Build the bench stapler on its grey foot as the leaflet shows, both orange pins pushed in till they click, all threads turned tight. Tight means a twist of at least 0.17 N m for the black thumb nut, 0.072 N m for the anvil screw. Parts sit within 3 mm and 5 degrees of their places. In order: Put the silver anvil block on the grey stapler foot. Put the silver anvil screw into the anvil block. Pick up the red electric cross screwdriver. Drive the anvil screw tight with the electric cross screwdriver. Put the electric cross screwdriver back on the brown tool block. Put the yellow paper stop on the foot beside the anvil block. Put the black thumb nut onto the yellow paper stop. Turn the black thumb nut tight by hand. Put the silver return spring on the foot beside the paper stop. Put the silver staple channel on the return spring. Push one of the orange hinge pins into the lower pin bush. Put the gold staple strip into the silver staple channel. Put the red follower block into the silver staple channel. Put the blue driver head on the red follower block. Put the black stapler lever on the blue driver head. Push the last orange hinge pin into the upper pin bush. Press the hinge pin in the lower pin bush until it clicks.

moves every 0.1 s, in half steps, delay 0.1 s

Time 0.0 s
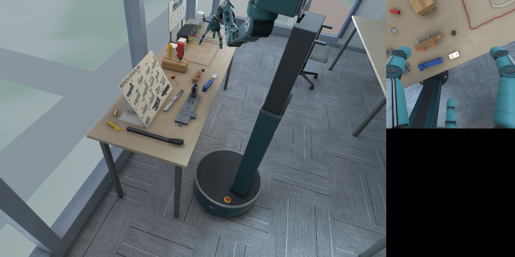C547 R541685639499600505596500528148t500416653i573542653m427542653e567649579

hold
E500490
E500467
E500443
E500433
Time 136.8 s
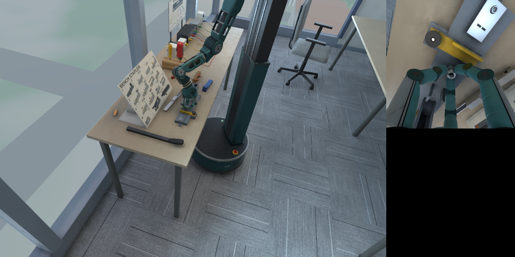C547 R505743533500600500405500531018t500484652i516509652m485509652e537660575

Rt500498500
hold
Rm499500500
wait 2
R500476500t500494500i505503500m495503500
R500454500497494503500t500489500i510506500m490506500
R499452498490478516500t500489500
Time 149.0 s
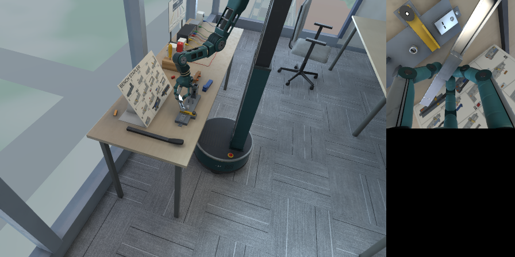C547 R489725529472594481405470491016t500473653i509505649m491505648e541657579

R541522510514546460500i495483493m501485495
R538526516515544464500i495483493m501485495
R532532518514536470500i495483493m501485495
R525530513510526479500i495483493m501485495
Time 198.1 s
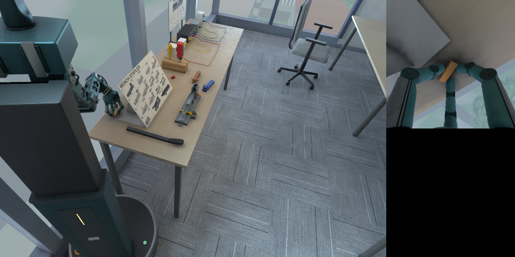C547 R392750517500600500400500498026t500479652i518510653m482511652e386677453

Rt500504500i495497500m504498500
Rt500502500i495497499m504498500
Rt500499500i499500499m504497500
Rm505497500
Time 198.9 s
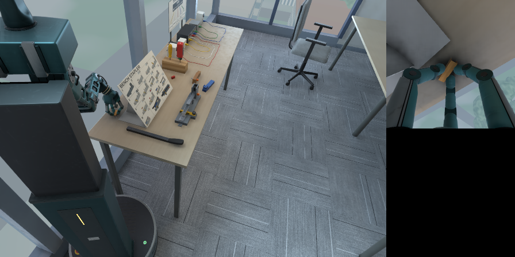C547 R392750517500600500400500498016t500479653i514508652m489507654e386677453

Rt500508497i493496497m506496495
Rm505497497
R500494500t500506498i497498499
R500488500i499499500
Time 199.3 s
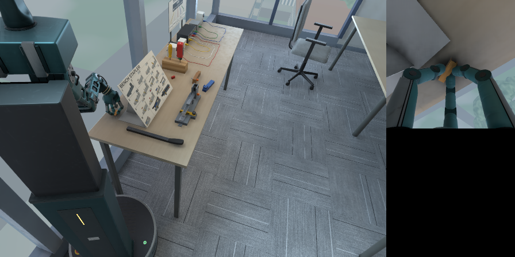C547 R392750517500600500400500498011t500480653i510506650m491505651e386677453

R500486500m503497498
R500488500
R500492500i499498499m503497498
Rt500507497i499498499m503496498
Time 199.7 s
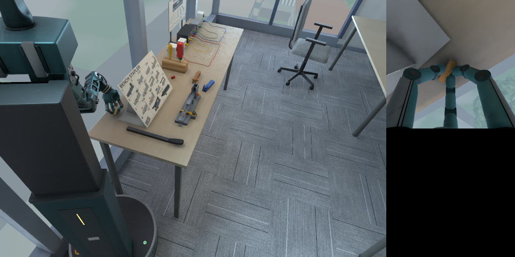C547 R392747517500600500400500498012t500480653i510506651m491505651e386678453

Ri499498499m502496498
Ri499498499m502496498
R500496498i499497499m502496498
R505478483509504497500i500497499m502495498
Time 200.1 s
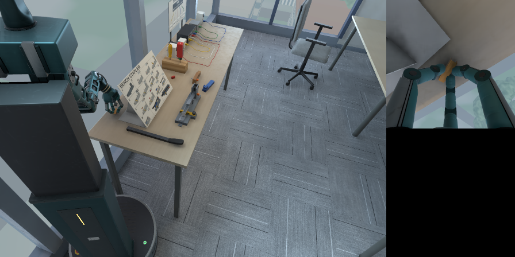C547 R392747517500600500400500498012t500480653i510506651m491505651e386678453

R512460463517510496500i500497499m502495498
R519450444525514496500i500497499m502495498
R525446431531516497500i500497499m502495498
R530444422535518497500i500497500m501495499
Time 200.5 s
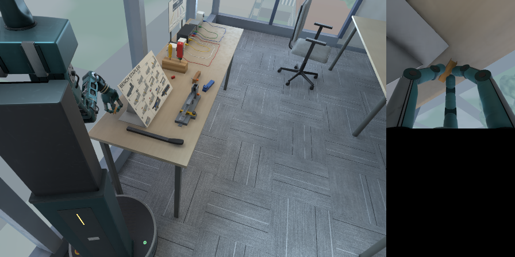C547 R394739511502599512400502504012t500480653i510506651m491505651e388685440

R537440417537518496500i500497500m501495499
R545438418537518496500i500497500m502495499
R550436423537518498500t500507497i500497499m502495498
R561434434533514499500i500497499m502495498
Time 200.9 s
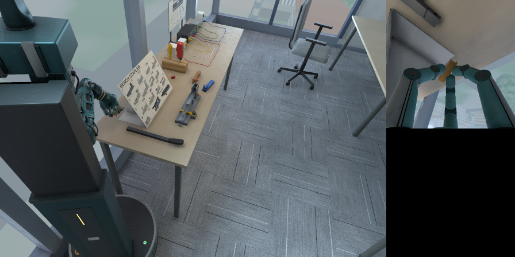C547 R402726494508592538402501518012t500480653i510506651m491505652e393693413

R570434450527510498500i500496499m502495498
R579434472519510495500i501496499m501495498
R584434493511508494500i501496499m501496498
R585436515503506492500i501496499m501496498
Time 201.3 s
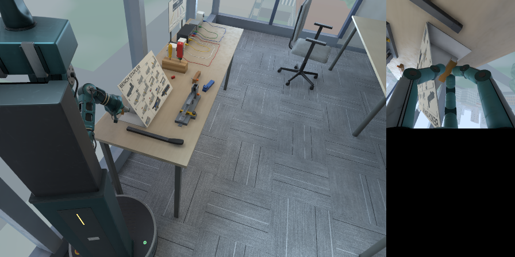C547 R417711483513582555404498526012t500480653i510506651m491505652e395693397

R584438531497504493500i501496500m502495499
R584440543495504493500i501496500m502495499
R581444551495504491500i501496500m502495499
R580446557493504491500i501496499m502495498
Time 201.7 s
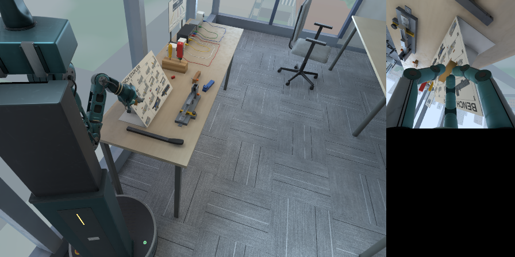C547 R436697489518582555404502529012t500480652i510506651m491505652e397693413

R578448558493504491500i501496499m502495498
R576450560496502489500i501496500m502495498
R577452562496500489500i501496500m502495498
R577454562496500489500i501496500m502495498
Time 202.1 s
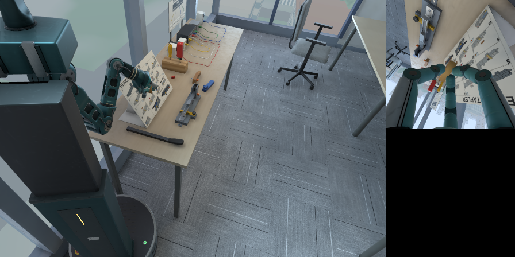C547 R454686502525583550405510531012t500480652i510506651m491505652e406687435

R577454564498500490500i501496499m502495498
R568462559498500490500i501496499m502495498
R555470549497500491500i501496499m502495498
R534482531499500494500i501496500m502495498
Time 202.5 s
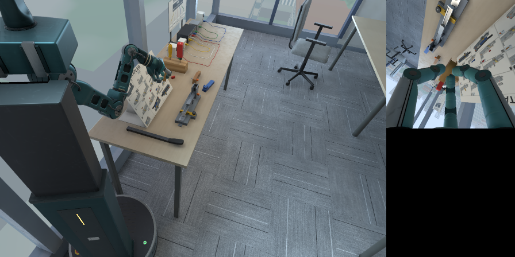C547 R470676515531583547406518530012t500480652i510506651m491505652e416677450

R512492514i501496500m502495498
Ri501496500m502495498
Ri501496499m502495498
Ri501496499m502495498
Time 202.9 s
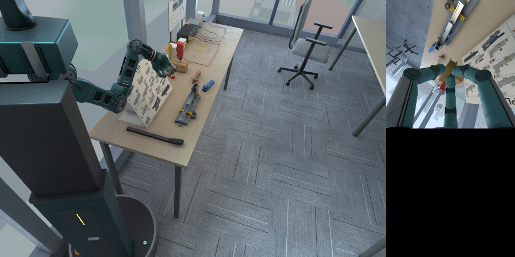C547 R475674520533582547407520530012t500480652i510506651m491505652e418674453

R500502500i501496499m502495498
R500510500i501496500m502495498e500512500
R500520500i501496500m502495498e500522500
R500528500i501496500m502495498e500530500
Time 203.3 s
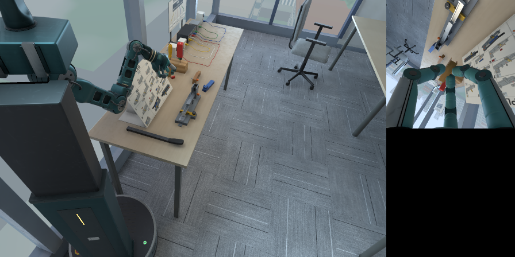C547 R475675520533582547407520530012t500480652i510506651m491505652e418675453

R500536500i501496500m502495498e500536500
R500546500i501496500m502495498e498544498
R500554500i501496499m502495498e497546493
R500544500i501496499m502495498e498542498
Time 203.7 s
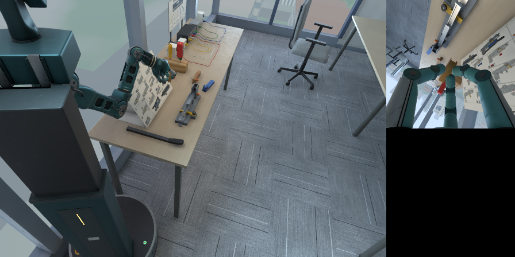C547 R475683520533582547407520530012t500480652i510506651m491505652e418683453

R500540500i501496499m502495498e500540500
R500540500i501496500m502495498e500542500
R500542498i501496500m502495498e500542500
R500542500i501496500m502495498e500542500
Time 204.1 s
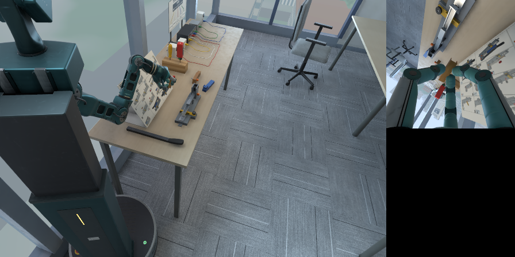C547 R475693520533582547407520530012t500480652i510506651m491505652e418692452

R500540500i501496499m502495498e500540500
R498536500i501496499m502495498e500538500
R498538500i501496499m502495498e500540500
R500540500i501496500m502495498e500540500
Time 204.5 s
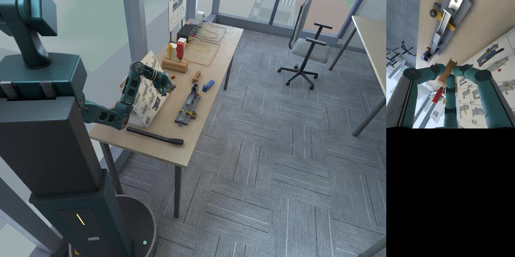C547 R475702520533582547407520530012t500480652i510506651m491505652e418701452

R500542500i501496500m502495498e500540500
R500538500i501496500m502495498e500540500
R500538500i501496499m502495498e500540500
R500538500i501496499m502495498e500540500
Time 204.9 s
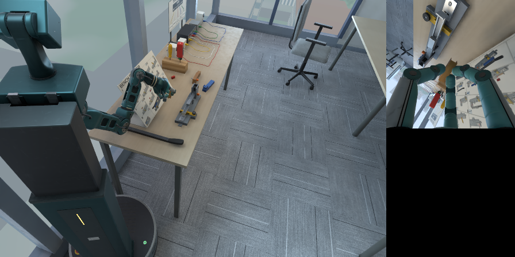C547 R475711520533582547407520530012t500480652i510506651m491505652e418710452

R500540500i501496499m502495498e500540500
R500542500i501496500m502495498e500542500
R500540500i501496500m502495498e500542500
R500540500i501496500m502495498e500542500
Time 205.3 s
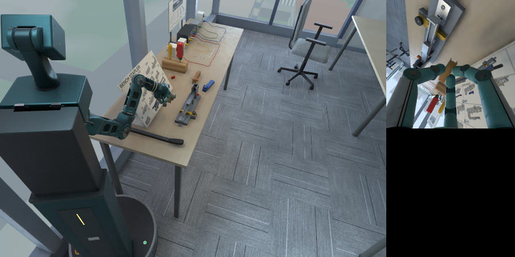C547 R475720520533582547407520530012t500480652i510506651m491505652e418719452

R500540500i501496500m502495498e500542500
R500540500i501496499m502495498e500542500
R500534500i501496499m502495498e502538502
R500524500i501496499m502495498e503532505
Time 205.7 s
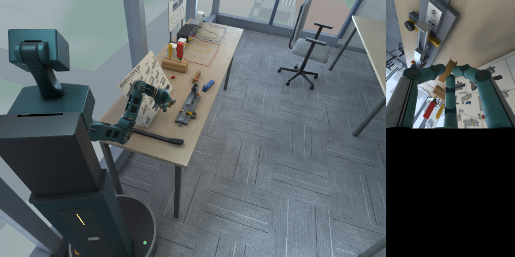C547 R475729520533582547407520530012t500480652i510506651m491505652e418728453

R500514500i501496500m502495498e501520504
Ri501496500m502495498
Ri501496500m502495498
Ri501496499m502495498
